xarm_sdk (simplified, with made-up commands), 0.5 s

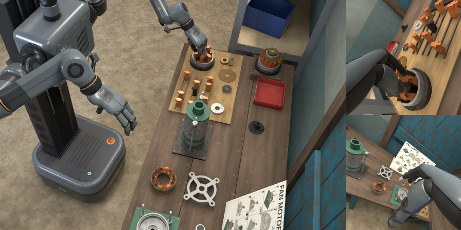R 478 -288 1184, 0 0 -100, 100 0 0, 96, tips 17 -13 122, 29 106 123, 6 107 125, -18 107 121. L 514 399 889, 16 18 -97, -93 36 -9, 4, tips 16 -31 124, 24 -58 125, 6 -45 63, -14 -43 56. Base. Camera 879 -875 2143, -21 56 -80, 91 41 5
right.set_servo_cartesian([478.0, -288.3, 1184.4, -180.0, 0.0, 90.0])
right.set_gripper_position(850)
right.move_thumb(16.8, -12.7, 121.9)
right.move_index(29.1, 105.9, 123.5)
right.move_middle(5.6, 107.0, 124.6)
right.move_ring(-18.0, 106.8, 121.1)
left.set_servo_cartesian([513.6, 398.9, 889.2, -174.9, 13.2, -110.1])
left.set_gripper_position(37)
left.move_thumb(15.9, -30.6, 123.7)
left.move_index(24.4, -57.7, 125.3)
left.move_middle(5.6, -44.8, 63.0)
left.move_ring(-13.6, -43.3, 56.1)
base.move(0.0, 0.0, 0.0)

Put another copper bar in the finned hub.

right.set_servo_cartesian([478.2, -288.4, 1184.3, -180.0, 0.0, 90.0])
left.set_servo_cartesian([513.5, 398.1, 889.9, -174.9, 13.2, -110.1])
left.set_gripper_position(182)
left.move_thumb(16.9, -21.6, 123.7)
left.move_index(25.7, -72.0, 125.0)
left.move_middle(5.6, -45.6, 70.6)
left.move_ring(-13.6, -42.2, 61.1)
